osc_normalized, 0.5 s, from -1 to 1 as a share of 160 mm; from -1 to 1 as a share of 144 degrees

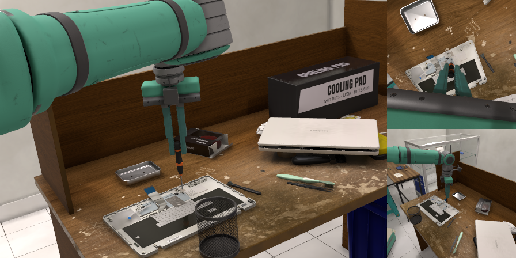R 811 12 874, -2 0 -100, 27 -96 0, 15. Camera -182 -339 1323, 89 28 -36, 26 -96 -9

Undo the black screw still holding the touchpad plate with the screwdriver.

[-0.003, -0.020, -0.002, 0.000, 0.003, -0.160, 0.77]
